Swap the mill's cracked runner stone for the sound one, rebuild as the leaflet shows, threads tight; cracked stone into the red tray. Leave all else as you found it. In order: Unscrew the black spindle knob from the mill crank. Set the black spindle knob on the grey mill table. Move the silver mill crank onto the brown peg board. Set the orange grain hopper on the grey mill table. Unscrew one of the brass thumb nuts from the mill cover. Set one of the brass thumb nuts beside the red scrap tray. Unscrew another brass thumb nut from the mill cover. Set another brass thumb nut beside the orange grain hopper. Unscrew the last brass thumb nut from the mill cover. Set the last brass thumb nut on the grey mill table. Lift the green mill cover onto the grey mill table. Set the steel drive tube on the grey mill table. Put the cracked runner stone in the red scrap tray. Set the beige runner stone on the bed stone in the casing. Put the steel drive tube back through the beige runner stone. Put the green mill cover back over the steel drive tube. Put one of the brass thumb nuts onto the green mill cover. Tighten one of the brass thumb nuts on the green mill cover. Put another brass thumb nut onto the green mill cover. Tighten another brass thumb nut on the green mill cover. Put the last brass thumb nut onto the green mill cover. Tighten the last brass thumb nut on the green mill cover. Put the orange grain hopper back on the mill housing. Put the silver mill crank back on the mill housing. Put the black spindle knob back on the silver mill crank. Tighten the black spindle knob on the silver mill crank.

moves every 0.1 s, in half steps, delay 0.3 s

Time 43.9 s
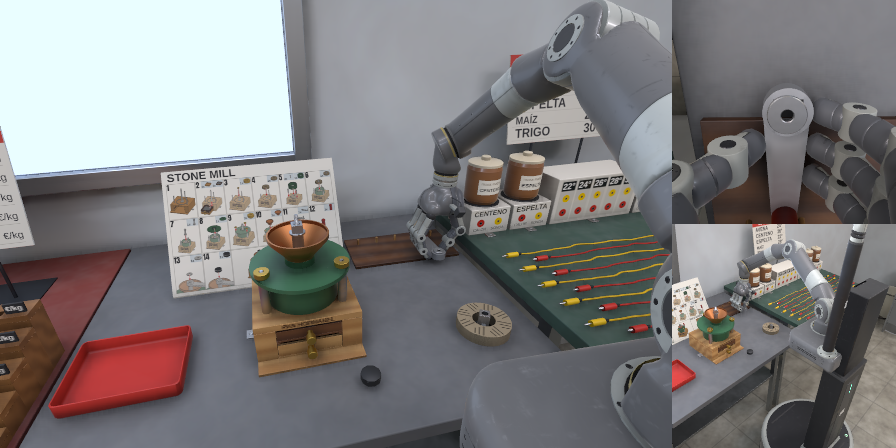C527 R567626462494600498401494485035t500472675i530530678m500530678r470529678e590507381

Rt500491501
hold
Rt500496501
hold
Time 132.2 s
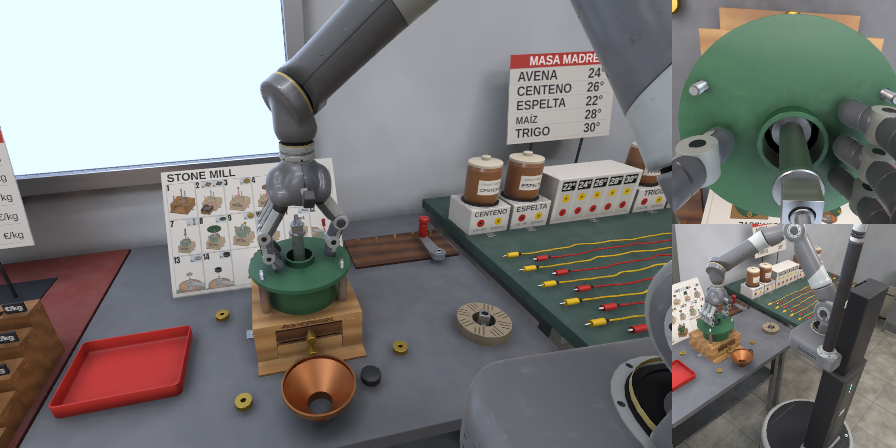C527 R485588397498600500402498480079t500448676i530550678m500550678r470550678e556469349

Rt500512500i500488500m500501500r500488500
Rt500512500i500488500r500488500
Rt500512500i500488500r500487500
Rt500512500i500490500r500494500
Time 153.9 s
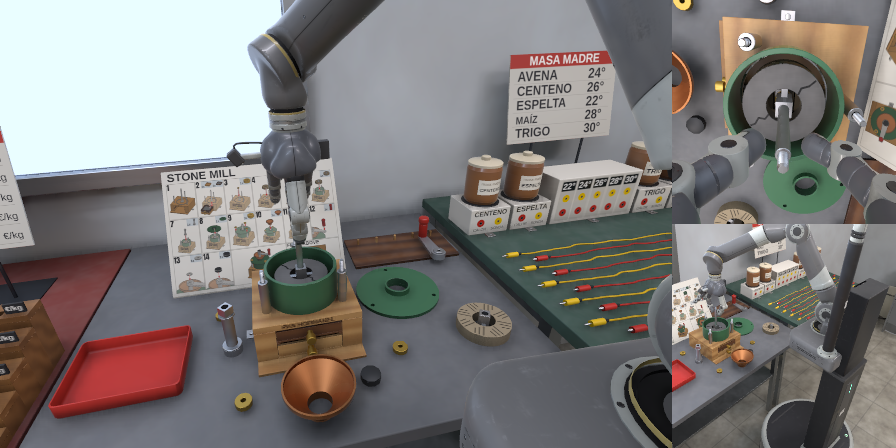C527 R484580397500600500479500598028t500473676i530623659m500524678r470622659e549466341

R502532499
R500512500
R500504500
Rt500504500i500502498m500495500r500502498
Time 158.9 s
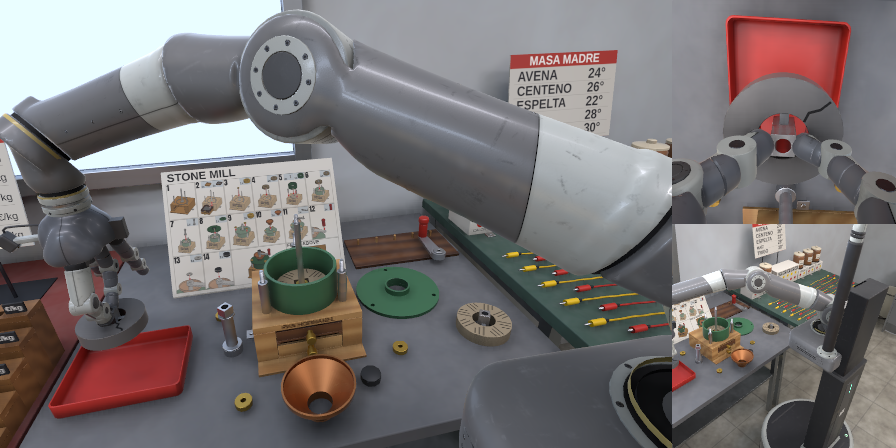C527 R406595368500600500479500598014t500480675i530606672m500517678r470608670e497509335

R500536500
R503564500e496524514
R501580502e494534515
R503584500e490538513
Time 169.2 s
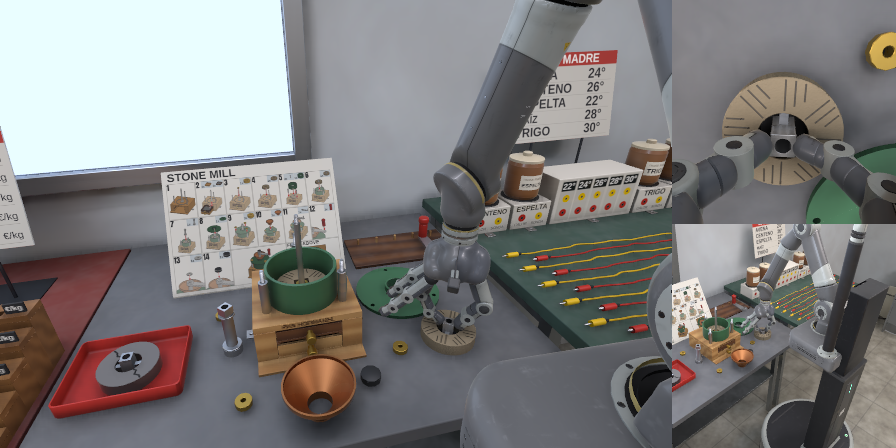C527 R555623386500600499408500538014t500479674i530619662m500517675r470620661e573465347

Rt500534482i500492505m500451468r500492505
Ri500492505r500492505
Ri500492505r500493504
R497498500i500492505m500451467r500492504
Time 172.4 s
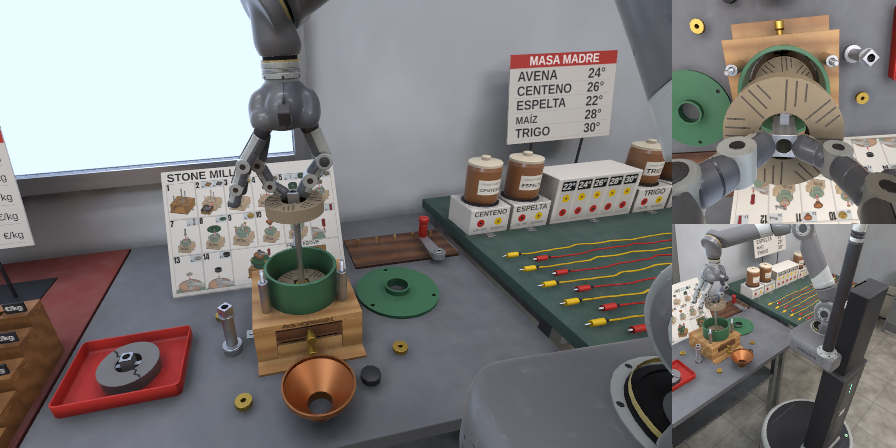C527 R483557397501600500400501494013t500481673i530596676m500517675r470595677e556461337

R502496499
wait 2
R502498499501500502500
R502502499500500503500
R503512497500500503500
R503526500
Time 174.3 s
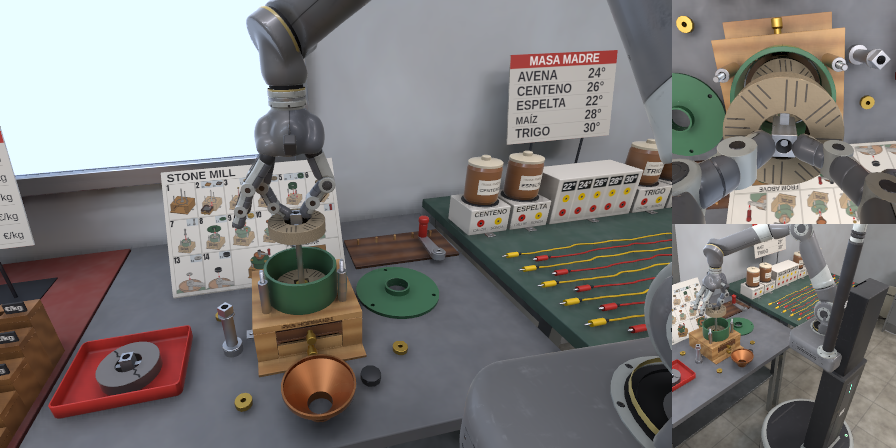C527 R483570397499600500400499494013t500481673i530596676m500517675r470595677e556464341

R500576500
R502562499
R502540499
R502526499t500526488i500499500m500460477
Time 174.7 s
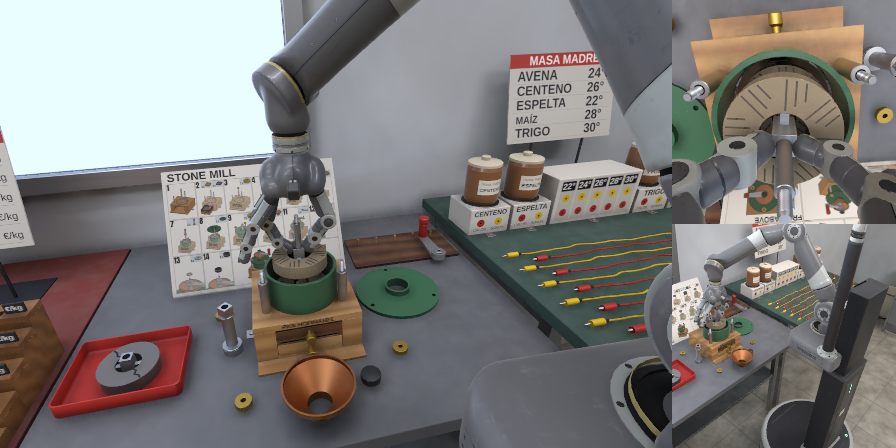C527 R483589397499600500400499494013t500481673i530596676m500517675r470595677e553469348

R502512499t500509497m500485494
Rt500499500i500501500m500501500
Rt500498500i500501500m500502500
hold
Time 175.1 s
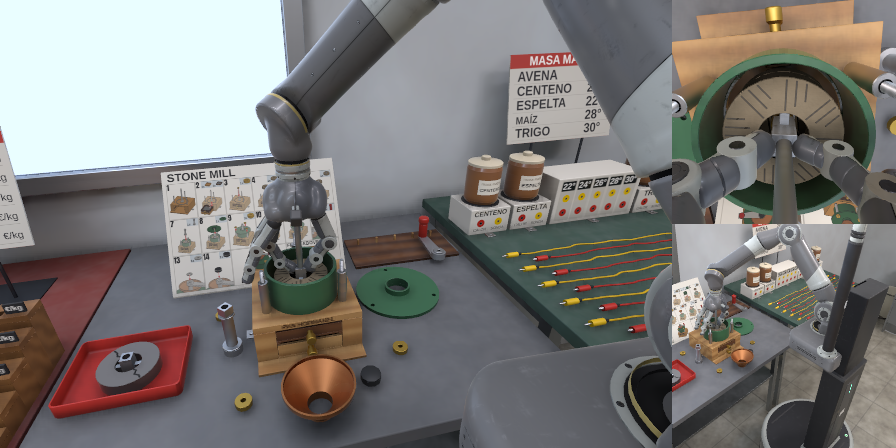C527 R483596397499600500400499494013t500480674i530595676m500517676r470595677e551471350

hold
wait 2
R500484500t500497500m500501500
R500464500
R500436500t500497500i500502499m500502500r500502499
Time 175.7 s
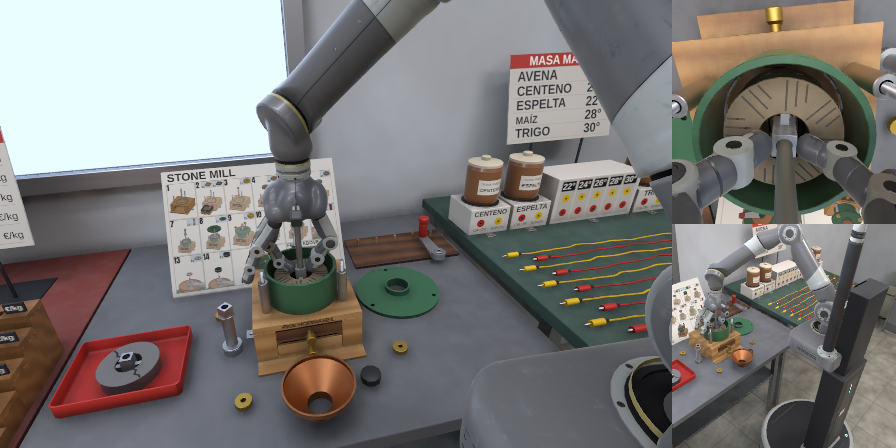C527 R484596397499600500400499494018t500479674i530597676m500520676r470595677e551471350

R500416500t500497501i500514492m500504501r500516491
R500404500t500497501i500517490m500505501r500520488
R500400500t500497502i500516490m500504502r500520487
R500406500t500497501i500514490m500503501r500515490
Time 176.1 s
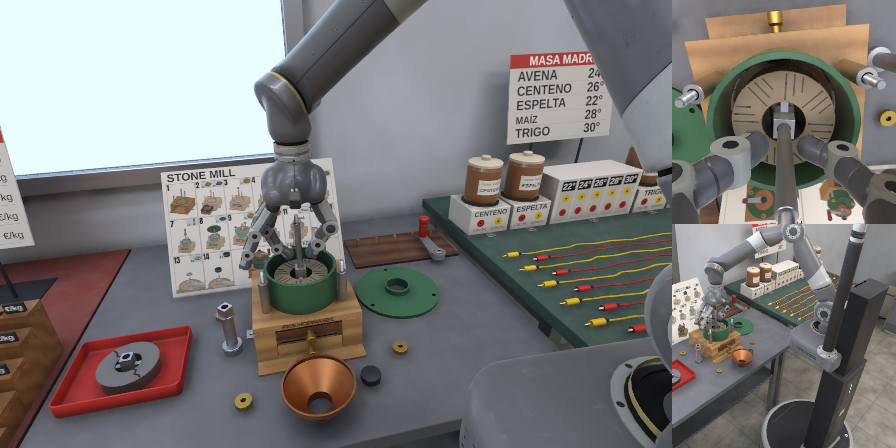C527 R483583397499600500400499494023t500476674i530600675m500522676r470598675e554467345

R499420498i500512491r500510492
R492446496499504498500i500509492r500507494
R481472492499510498500r500503497
R465490485500518500500i500504496
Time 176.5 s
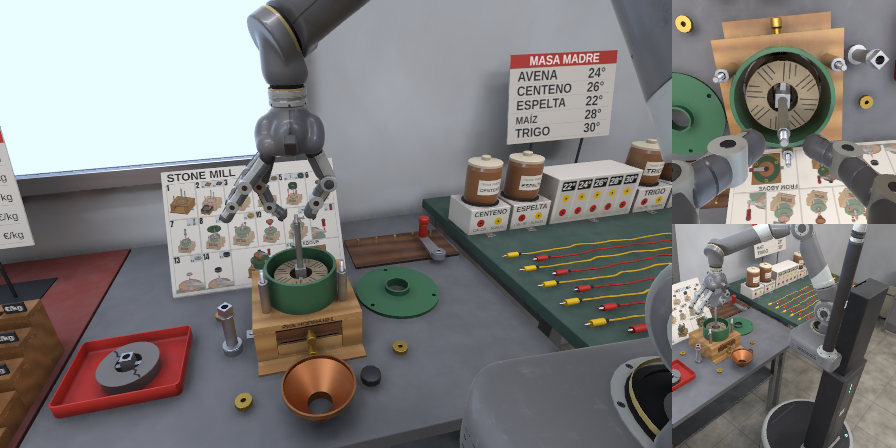C527 R483563397498600500400498494030t500472675i530620662m500526678r470621660e557462338

R455498480500524503500i500503497
R458504480500524503500i500503497
R466512484500520500500r500505496
R462530482500520500500i500503497
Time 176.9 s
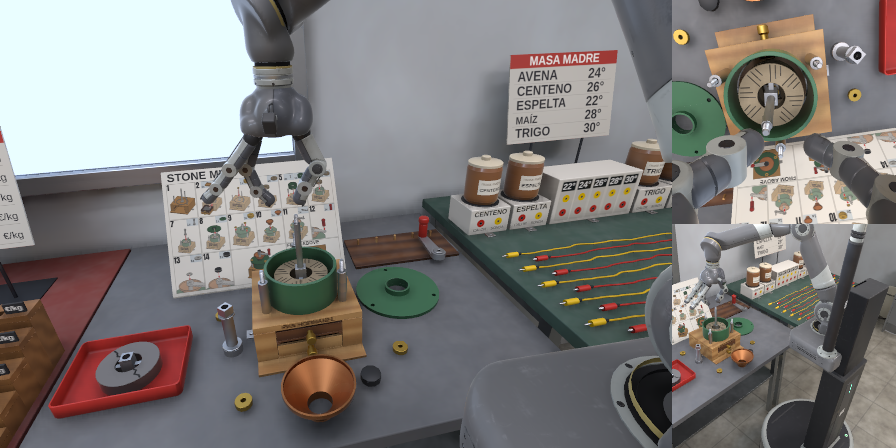C527 R476559394498600500400498507031t500472675i530620661m500526678r470620661e554462337

R451548478500524503500i500503497
R442564473501530504500i500506494r500501499
R439572470503534503500
R443572472501530502500
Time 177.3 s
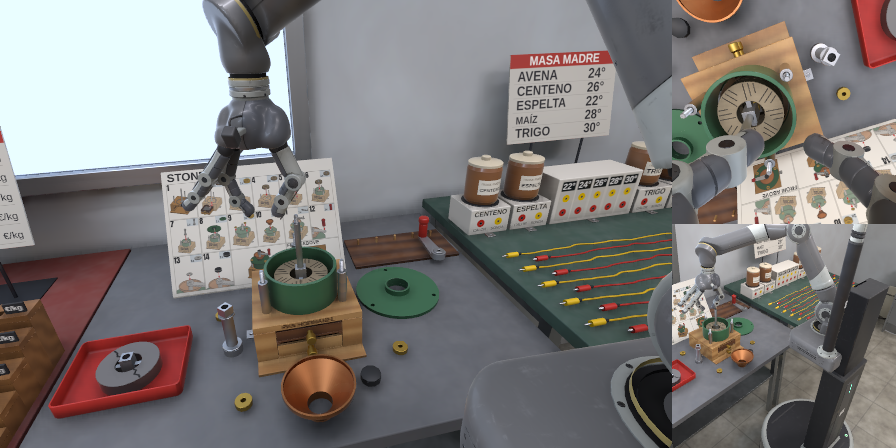C527 R469563390498600500402498521031t500472675i530618663m500526678r470624658e550464338

R449568475503526503500
R459570482501522504500
R469570484501516504500
R478558489501512502500
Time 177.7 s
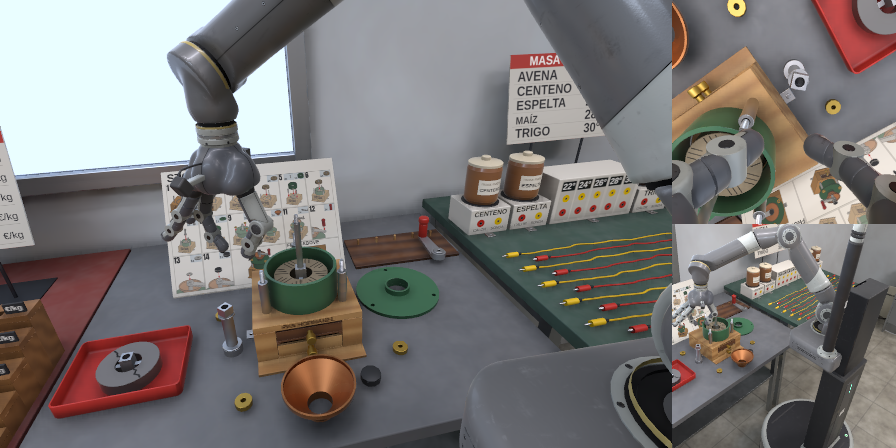C527 R456579384497600502410497544031t500472675i530619662m500526678r470625657e540470341

R486540493501508502500
R495520497
hold
R500498500
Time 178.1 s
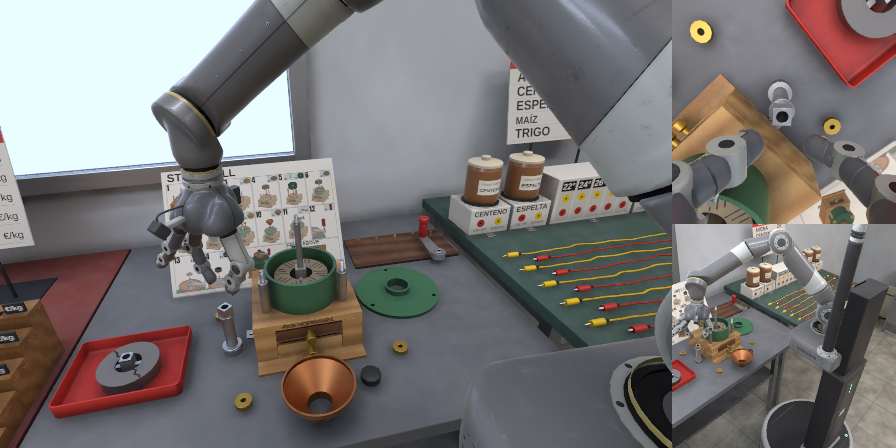C527 R449593381496600503416495555031t500472675i530619662m500526678r470625657e531476343

hold
hold
hold
R501512502
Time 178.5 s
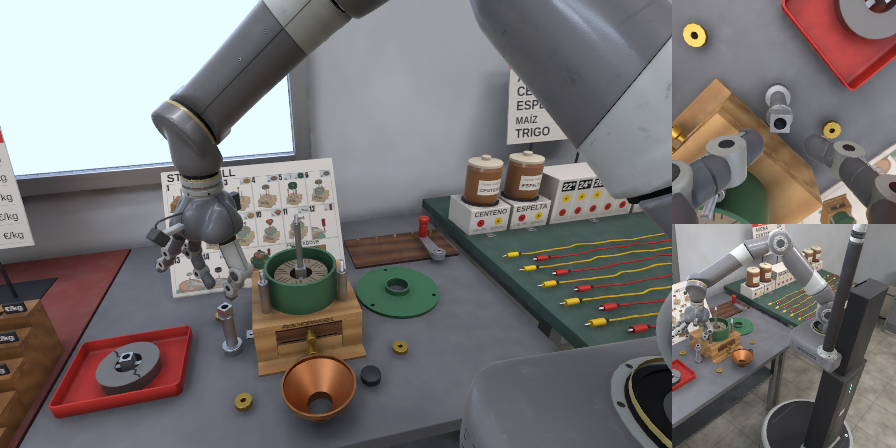C527 R449594381495600503417495555031t500472675i530619662m500526678r470625657e531477343

R503526500500498500500
R502540499
R500544500
R500538500
R500526500
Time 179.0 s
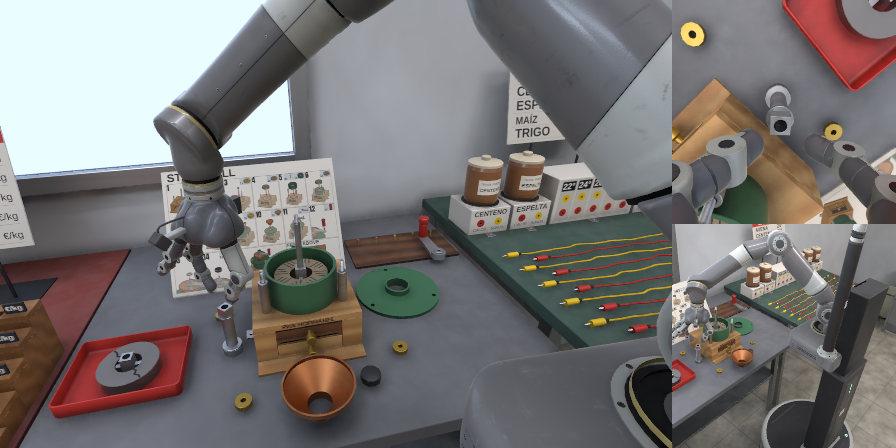C527 R449598381495600503416495554031t500472675i530619662m500526678r470625657e529478345

R500512500
hold
hold
R503500500t500503500m500497500
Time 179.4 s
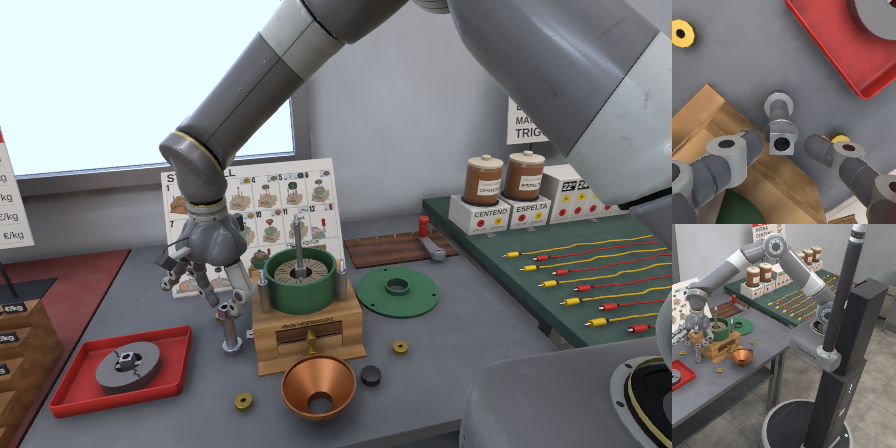C527 R449605381496600503416495554031t500472675i530619662m500526678r470625657e527481346

Rt500506500m500494500
Rt500509498i500504496m500486496r500498502
Rt500501500i500506495m500498500r500500499
Rt500503501m500497501
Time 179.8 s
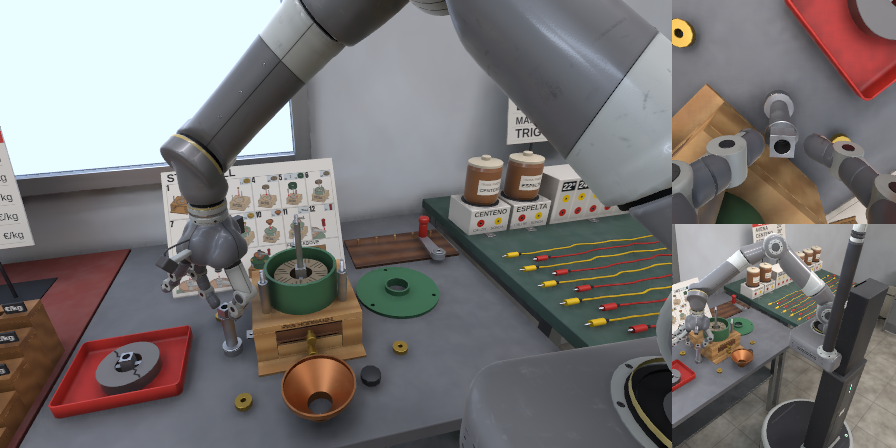C527 R449606381495600503416495554027t500474675i530619662m500524678r470625657e528481346

Rt500508498i500505496m500488496r500499500
Rt500524490i500499501m500465482r500498501
Rt500536480i500493506m500450465r500496503
Rt500533482i500491507m500453469r500495504
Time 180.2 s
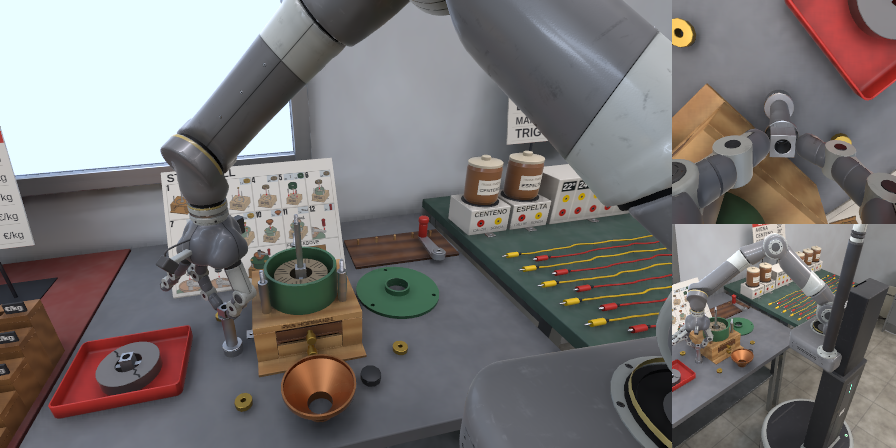C527 R449606381495600503416495554017t500478675i530623658m500518678r470620661e528481346

Ri500491507m500454471r500495503
Rt500530485i500492506m500455472r500497502
Ri500492505r500498501
Ri500493505
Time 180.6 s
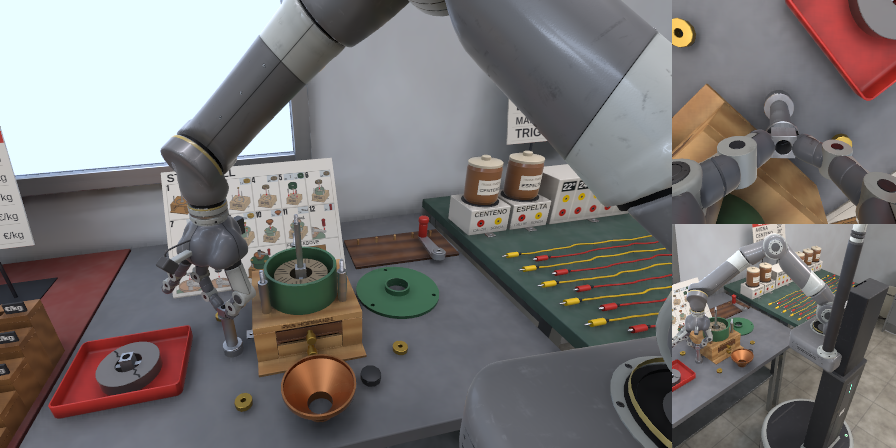C527 R449606381495600503416495554013t500480674i530616664m500516676r470612668e527481346

hold
Ri500495503m500456473r500503498
R500496500t500529485i500499500
hold
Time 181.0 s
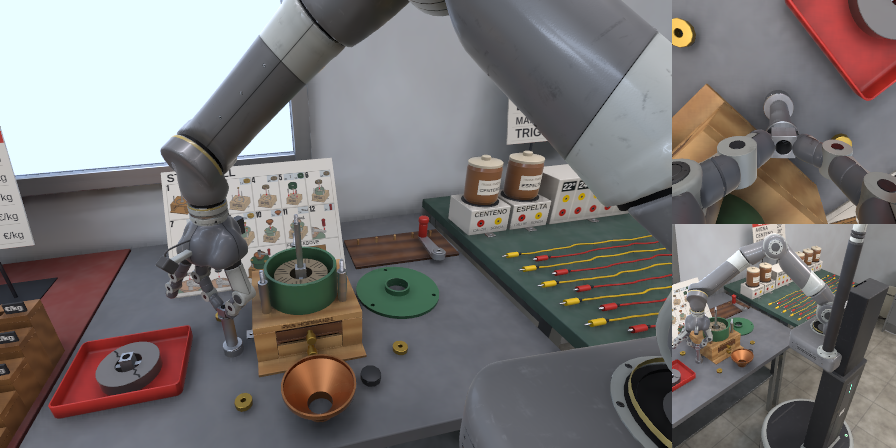C527 R449606381495600503416495554013t500480674i530607671m500516676r470604673e527481346

Ri500499501
Ri500495503
Ri500496502
Ri500501499
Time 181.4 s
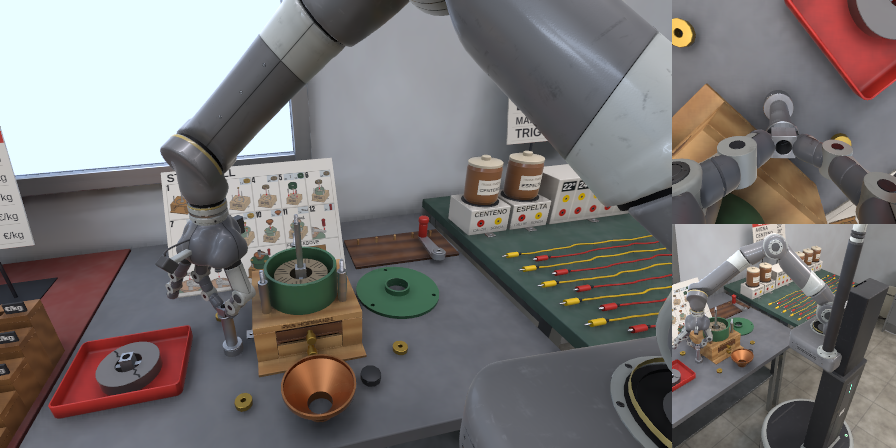C527 R449606381495600503416495554013t500480674i530606671m500516676r470604673e527481346

R500488500i500500499
R500470500i500498501
R507444502500496500500
R514416504500492500500i500495502
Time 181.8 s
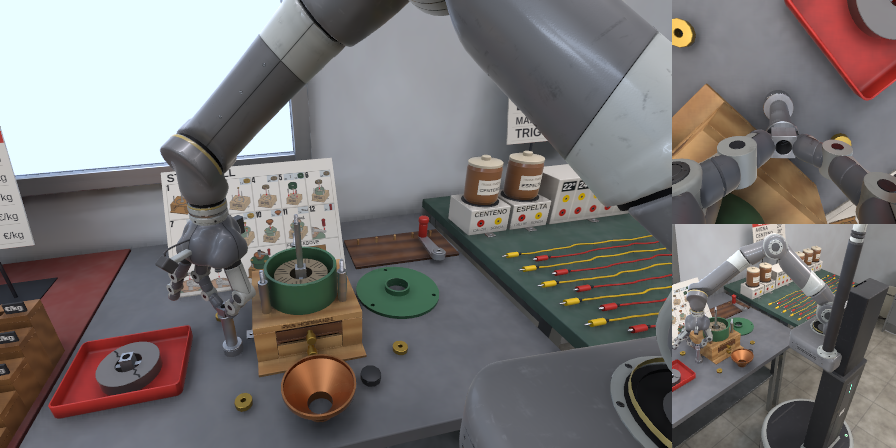C527 R449605381495600503416495554013t500480674i530603673m500516676r470604673e528481346

R519396508500490500500
R522390511500490500500
R526390513499488498500i500497501
R529390513499484498500
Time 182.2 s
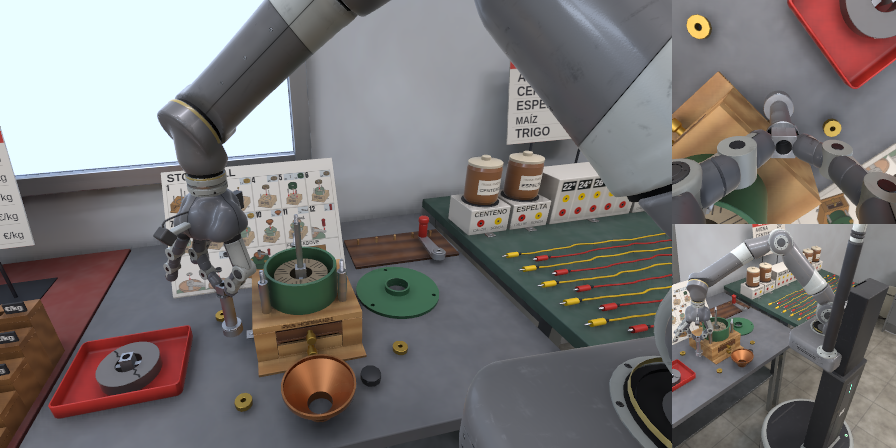C527 R452588382495600503413494550013t500480674i530597675m500516676r470604673e534473342

R533392515500482500500
R538394518500480500500
R546398522499476498500
R558406527499470498500
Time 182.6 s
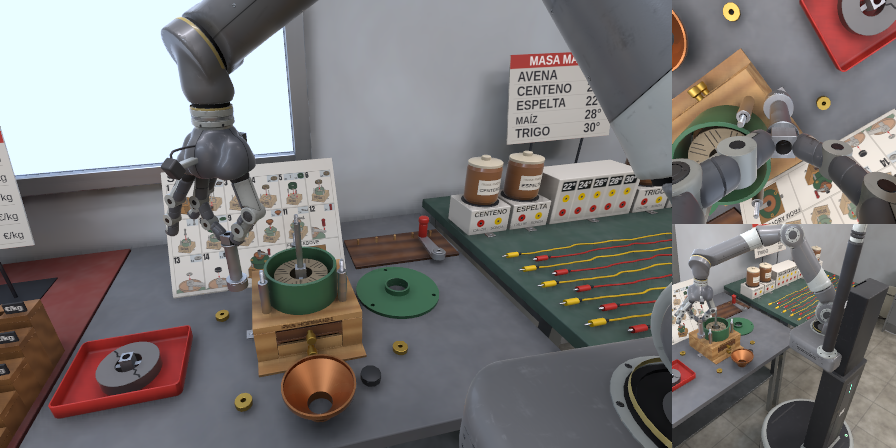C527 R458565385494600503408493540013t500480674i530595676m500516676r470604673e544465336

R562416529500468500500
R561426527500470500500
R551444525499474498500
R541468521499478498500
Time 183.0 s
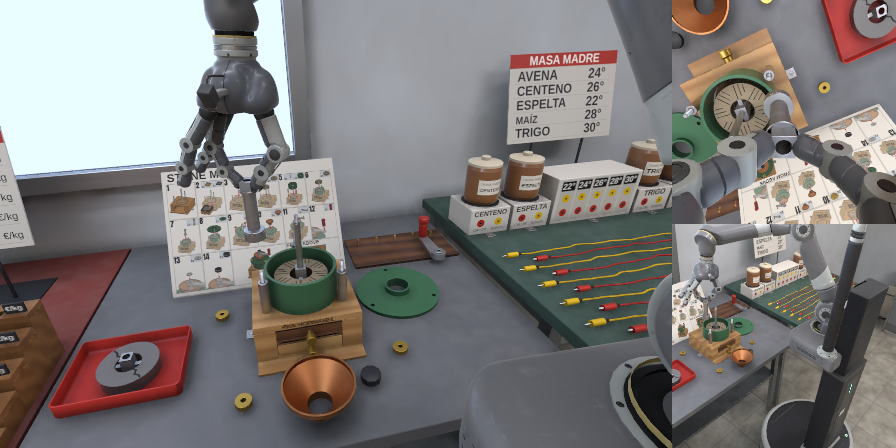C527 R469544390493600502402493519013t500480674i530595676m500516676r470604673e553460332

R535486518499480498500
R538496515499482498500
R531506513500486500500
R518520509500492500500
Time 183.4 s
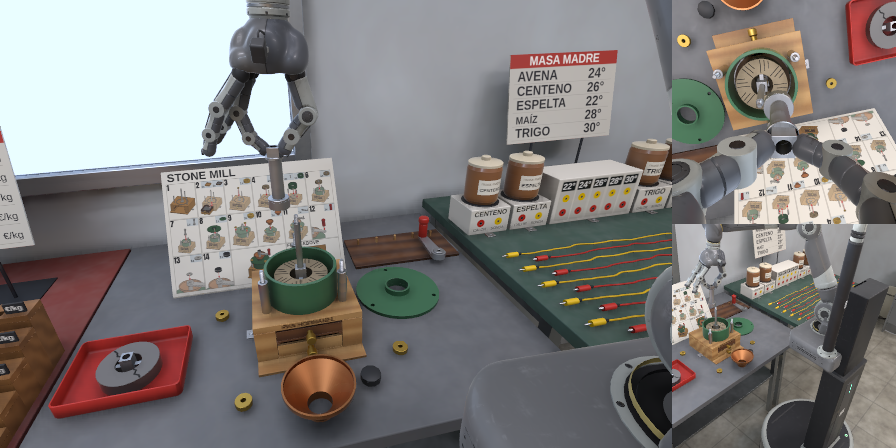C527 R479536395493600500400493501013t500480674i530595676m500516676r470604673e558458330

R505520503
R500510500
hold
hold
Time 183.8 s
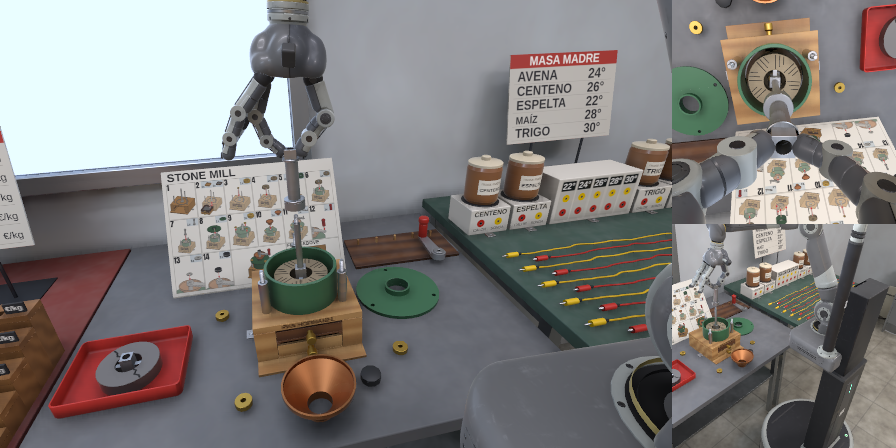C527 R484539397493600499400493494013t500480674i530595676m500516676r470604673e560458331

R500500500
R500506500500498500500
R500514500
R501524502e504504512
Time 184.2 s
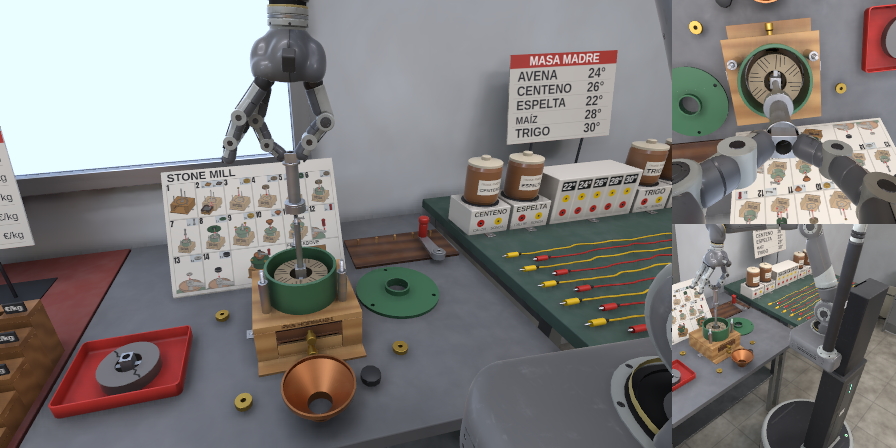C527 R483540397493600500400493494013t500480674i530595676m500516676r470604673e560458331

R501534502
R503538500
R502528499
R500518497
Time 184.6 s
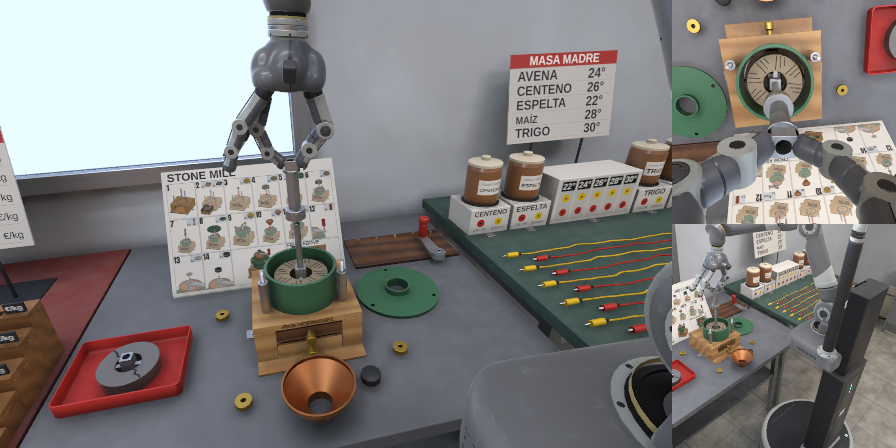C527 R484545397493600499400493493013t500480674i530595676m500516676r470604673e560458333

R500508500
hold
hold
hold
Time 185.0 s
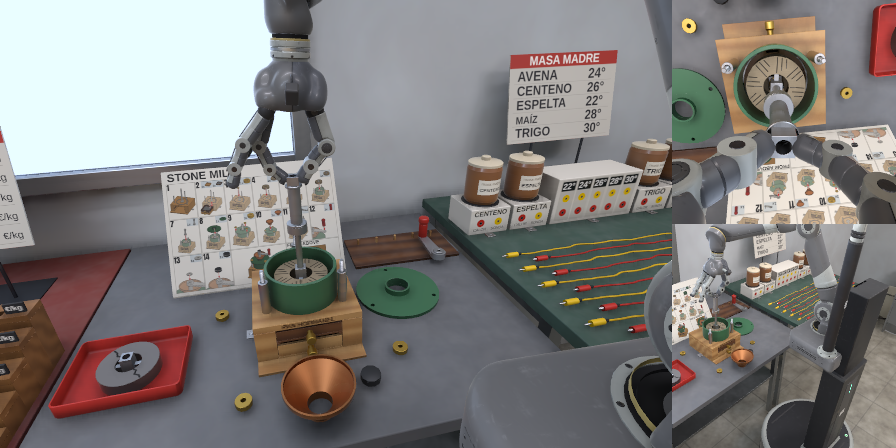C527 R484550397493600499400493494013t500480674i530595676m500516676r470604673e560459334

R502512499
R500528500
R500550500
R500564500
R502562499
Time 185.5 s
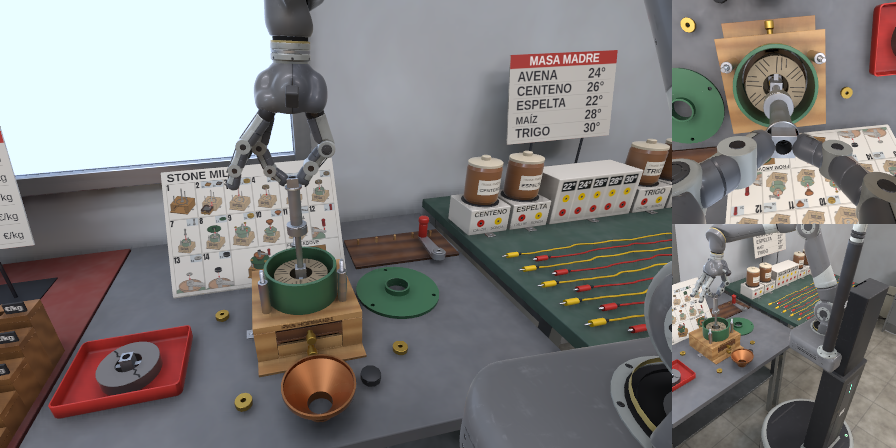C527 R484553397493600499400493494013t500480674i530595676m500516676r470604673e560459334

R502550499
R500536500
R500522500
hold
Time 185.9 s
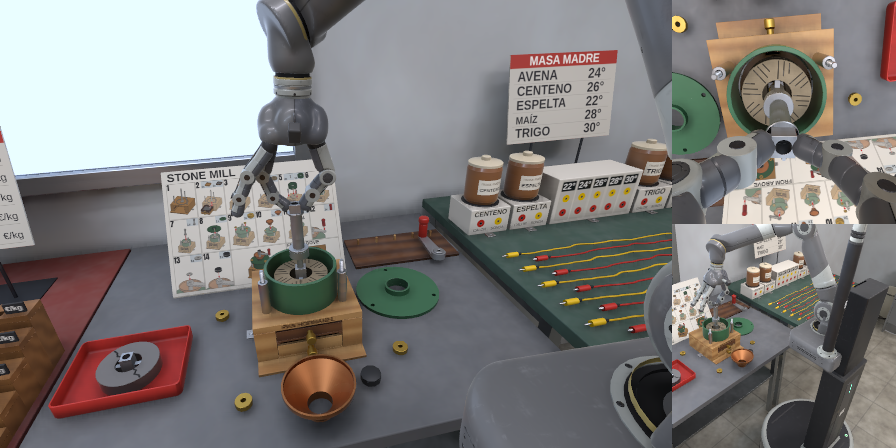C527 R483566397493600499400493493013t500480674i530595676m500516676r470604673e558462338

hold
R501498502
hold
R500500500
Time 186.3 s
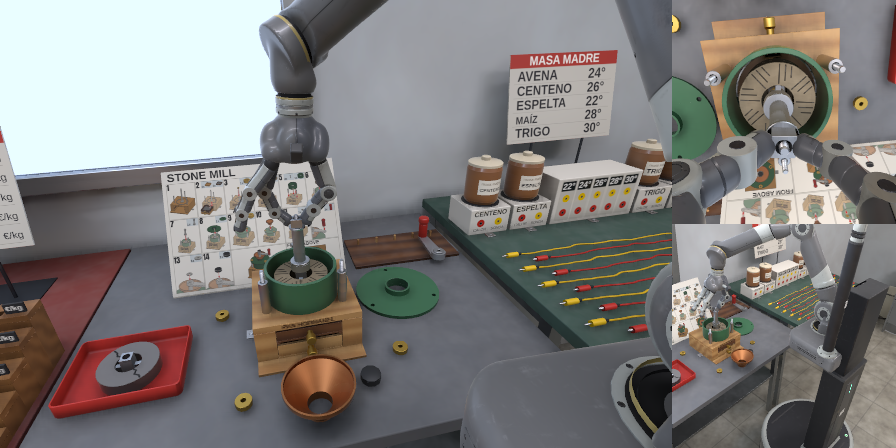C527 R483570397493600499400493493013t500481674i530595676m500516676r470604673e558462339

R500508500
R500516500t500523490m500465481r500503498
R500512500t500508497m500487495r500501499
Rt500499500m500501500r500501500
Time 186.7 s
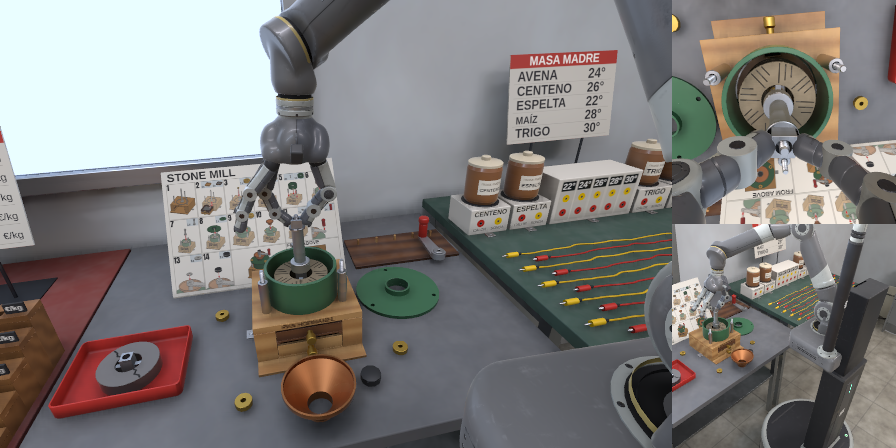C527 R483571397493600499400493493013t500481674i530595676m500516676r470604673e558462340

Rt500498500m500502500r500501500
Rt500497500m500503500
Rt500496500m500503500
Rt500494500i500514493m500506500r500509494
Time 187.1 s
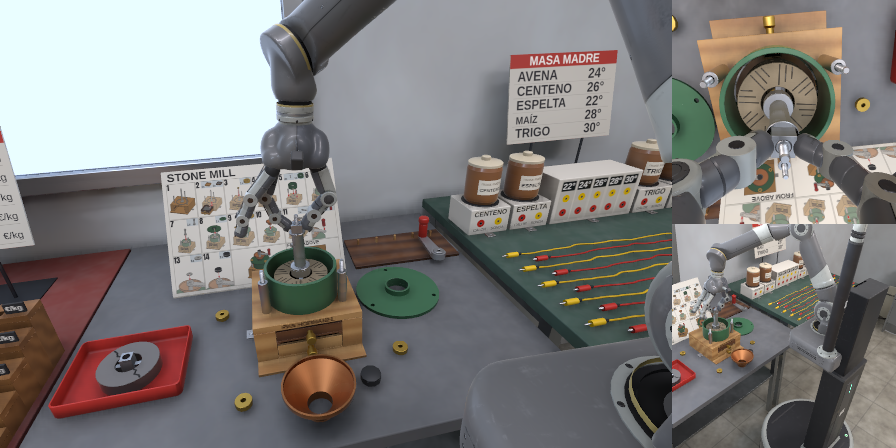C527 R483573397493600499400493493016t500479675i530595676m500518677r470603673e558463340

Rt500494501i500520489m500506501r500515489
Rt500496501i500522487r500512491
Ri500516489r500507495
R502500499i500511491r500509493
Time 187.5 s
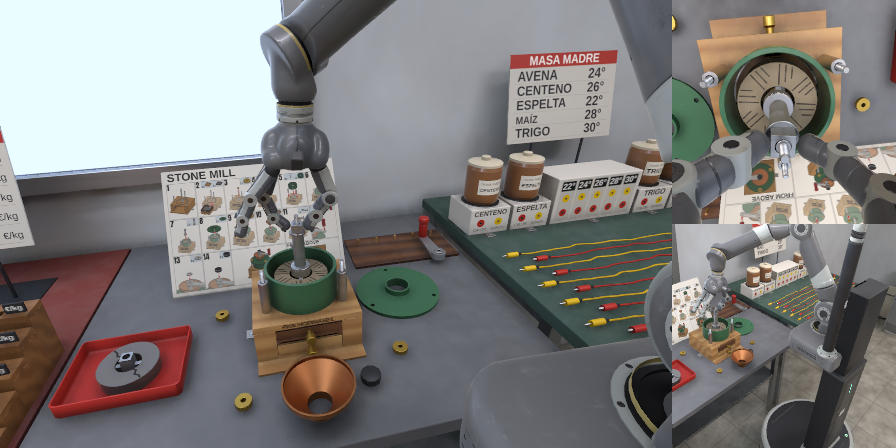C527 R483573397493600499400493493025t500474675i530601673m500523677r470608670e558463340

Ri500507494
Rr500506495
Ri500503498
hold
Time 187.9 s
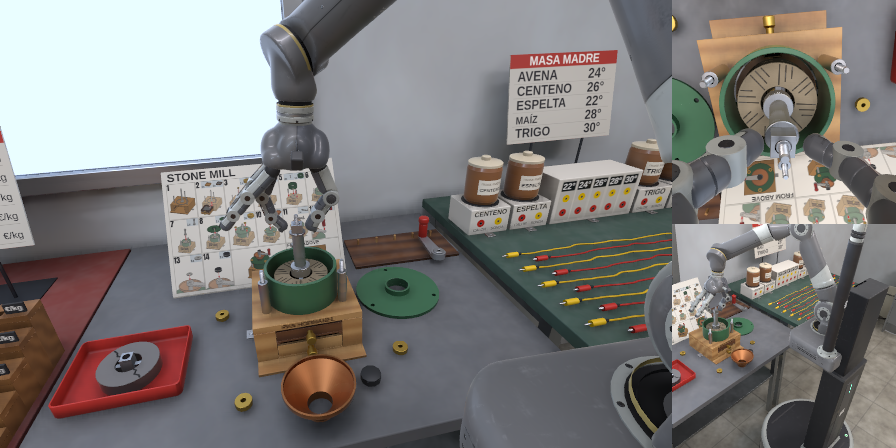C527 R484573397493600499400493493031t500472675i530621660m500526678r470621660e558463340

hold
hold
R501502502
Ri500502498
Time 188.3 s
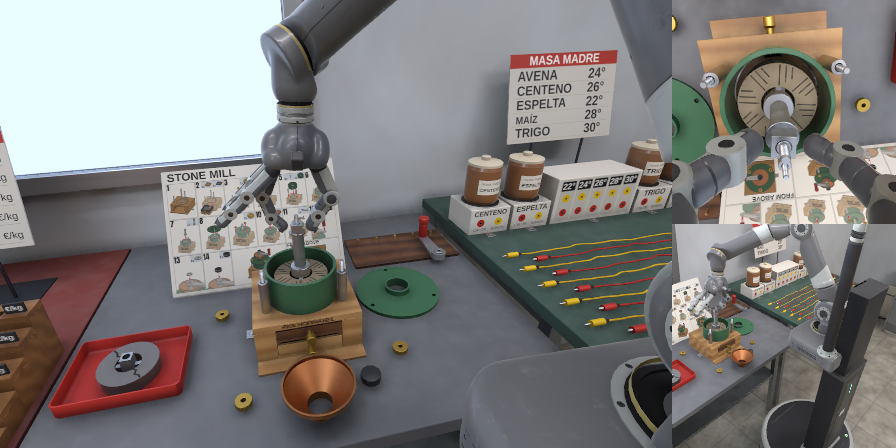C527 R484573397493600499400493493031t500472676i530624658m500526678r470624657e558463340

hold
R500500500
hold
hold
R500488500
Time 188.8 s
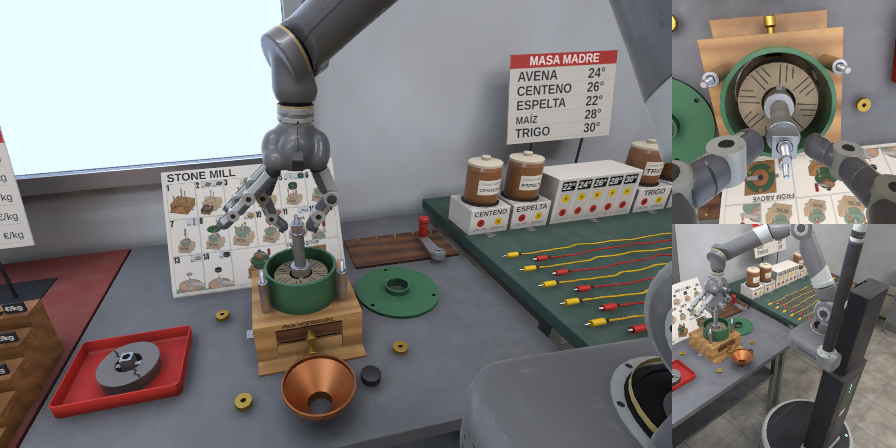C527 R484573397493600499400493493031t500472676i530623659m500526678r470625657e558463340

R500474500
R500460500
R500452500
R500458500
R502470499
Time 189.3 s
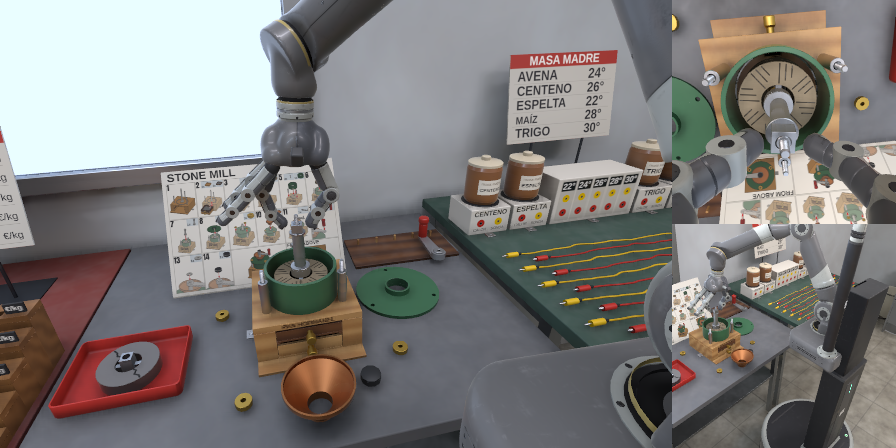C527 R484569397493600499400493493031t500472676i530623659m500526678r470625657e558462339

R500484500
hold
hold
hold
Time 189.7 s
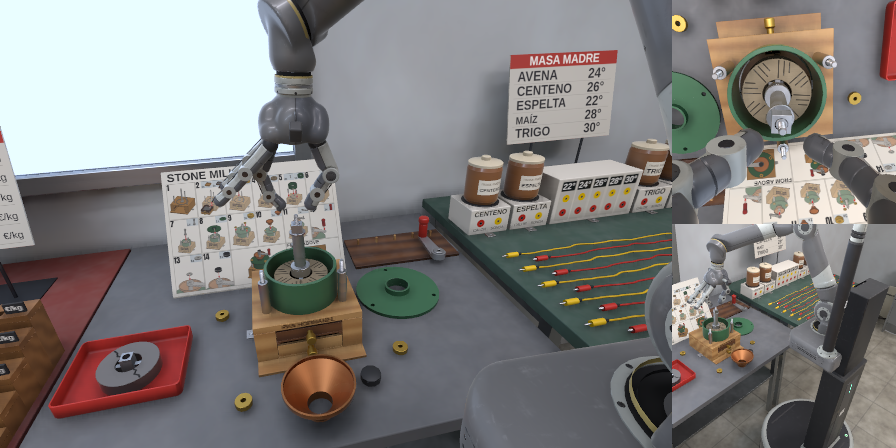C527 R484561397493600500400493493031t500472676i530623659m500526678r470625657e559460336

Rm500501500
Rt500491504i500498501m500510503r500495504
Rt500470507i500488509m500526505r500485511
Rt500450504i500480514m500548504r500475517
Rt500445498i500476514m500550499r500472517
Rt500460494i500484508r500479511
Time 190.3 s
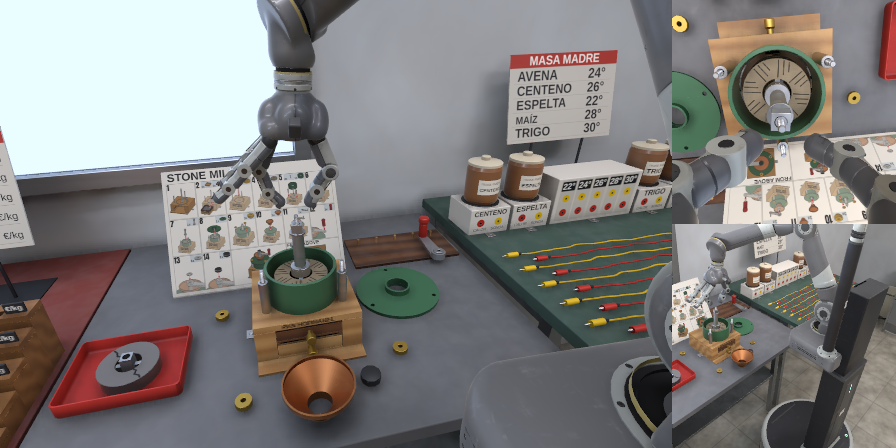C527 R484561397493600499400493493040t500468677i530620661m500531679r470622659e559460336

Rt500476493i500493502m500522494
Rt500490496
Rm500506498
R503500500t500502499i500497498m500497499r500495500
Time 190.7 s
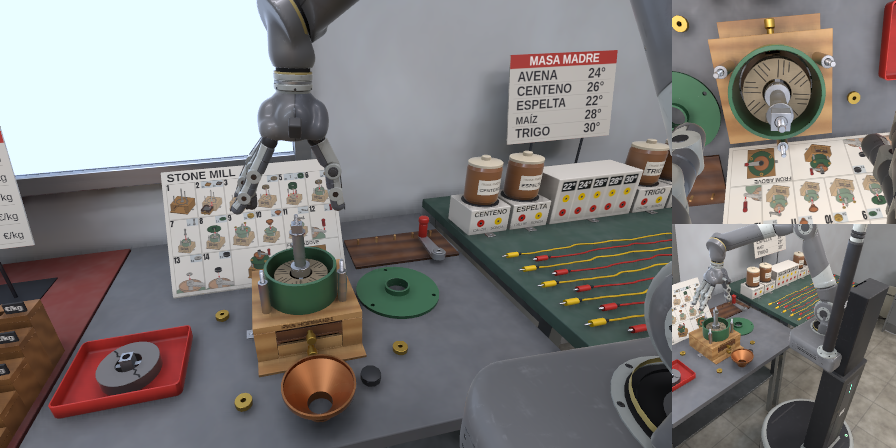C527 R484561397493600499400493493145t500414679i530589681m500583681r470593677e559460336

R516498507t500511499i500488499m500488500r500488500
R535494518500498500500m500488500r500488500
R561492530499494498500t500510500i500489500m500489500r500489500
R583494541500494497500t500508500i500489500m500489500r500489500
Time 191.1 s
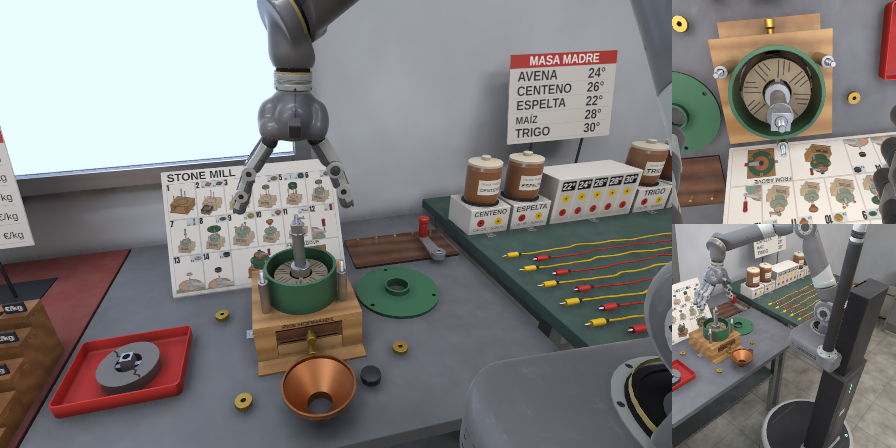C527 R484561397493600499400493493152t500410676i530588678m500587678r470588678e560460336

R589498543500494497500t500507500i500488500m500489500r500488500
R585506541500494497500t500506500i500489500m500489500r500489500
R576530536500494497500t500507500i500488500m500489500r500489500
R568554532t500507500i500488500m500488500r500488500
